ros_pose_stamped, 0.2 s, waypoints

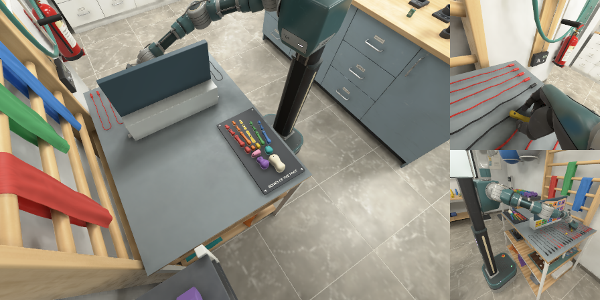R 699 -513 827, 39 15 -91, 36 -93 0, 10, tips 15 29 125, 15 65 126, 7 43 75, -10 40 66, -21 39 60. Base. Camera 852 473 1692, -30 -38 -88, -76 65 -2
pose: {position: {x: 0.6991, y: -0.5132, z: 0.8270}, orientation: {x: -0.960, y: -0.181, z: -0.209, w: 0.041}}
gripper: {position: 0.0105}
thumb: {thumb_x: 0.0153, thumb_y: 0.0287, thumb_z: 0.1247}
index: {index_x: 0.0154, index_y: 0.0649, index_z: 0.1258}
middle: {middle_x: 0.0066, middle_y: 0.0434, middle_z: 0.0747}
ring: {ring_x: -0.0099, ring_y: 0.0403, ring_z: 0.0659}
little: {little_x: -0.0213, little_y: 0.0391, little_z: 0.0597}
base: {forward: 0.0000, left: 0.0000, turn_left: 0.000}

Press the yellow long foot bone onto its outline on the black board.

pose: {position: {x: 0.6999, y: -0.5139, z: 0.8172}, orientation: {x: -0.961, y: -0.177, z: -0.207, w: 0.039}}
gripper: {position: 0.0107}
thumb: {thumb_x: 0.0154, thumb_y: 0.0285, thumb_z: 0.1248}
index: {index_x: 0.0153, index_y: 0.0650, index_z: 0.1258}
middle: {middle_x: 0.0065, middle_y: 0.0435, middle_z: 0.0748}
ring: {ring_x: -0.0101, ring_y: 0.0402, ring_z: 0.0663}
little: {little_x: -0.0211, little_y: 0.0392, little_z: 0.0581}
base: {forward: 0.0003, left: -0.0005, turn_left: 0.000}
